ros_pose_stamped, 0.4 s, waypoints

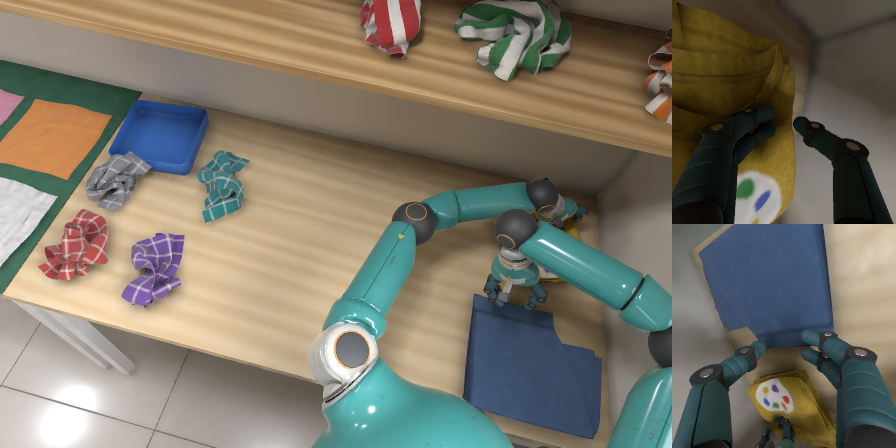R 442 21 935, 4 -36 -93, -16 92 -36, 39, tips 0 -29 146, 12 27 147, -12 27 147. L 784 -3 854, 56 -41 -72, 41 -62 67, 19, tips 0 19 145, 12 -18 147, -12 -17 146. Base. Camera -132 136 1842, 46 28 -84, 59 -80 6
right_pose: {position: {x: 0.4416, y: 0.0214, z: 0.9347}, orientation: {x: -0.083, y: 0.979, z: -0.184, w: 0.006}}
right_gripper: {position: 0.0386}
right_thumb: {thumb_x: 0.0000, thumb_y: -0.0286, thumb_z: 0.1458}
right_index: {index_x: 0.0115, index_y: 0.0271, index_z: 0.1471}
right_middle: {middle_x: -0.0115, middle_y: 0.0271, middle_z: 0.1472}
left_pose: {position: {x: 0.7837, y: -0.0034, z: 0.8544}, orientation: {x: 0.877, y: 0.306, z: 0.210, w: 0.307}}
left_gripper: {position: 0.0192}
left_thumb: {thumb_x: 0.0000, thumb_y: 0.0190, thumb_z: 0.1453}
left_index: {index_x: 0.0115, index_y: -0.0177, index_z: 0.1469}
left_middle: {middle_x: -0.0115, middle_y: -0.0169, middle_z: 0.1464}
base: {forward: 0.0000, left: 0.0000, turn_left: 0.000}

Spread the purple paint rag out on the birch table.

right_pose: {position: {x: 0.4417, y: 0.0214, z: 0.9346}, orientation: {x: -0.083, y: 0.979, z: -0.184, w: 0.006}}
right_gripper: {position: 0.0387}
right_thumb: {thumb_x: 0.0000, thumb_y: -0.0279, thumb_z: 0.1458}
right_index: {index_x: 0.0115, index_y: 0.0272, index_z: 0.1471}
right_middle: {middle_x: -0.0115, middle_y: 0.0272, middle_z: 0.1471}
left_pose: {position: {x: 0.7835, y: -0.0032, z: 0.8472}, orientation: {x: 0.877, y: 0.306, z: 0.210, w: 0.307}}
left_gripper: {position: 0.0202}
left_thumb: {thumb_x: 0.0000, thumb_y: 0.0189, thumb_z: 0.1460}
left_index: {index_x: 0.0115, index_y: -0.0181, index_z: 0.1470}
left_middle: {middle_x: -0.0115, middle_y: -0.0186, middle_z: 0.1466}
base: {forward: 0.0000, left: 0.0001, turn_left: 0.000}
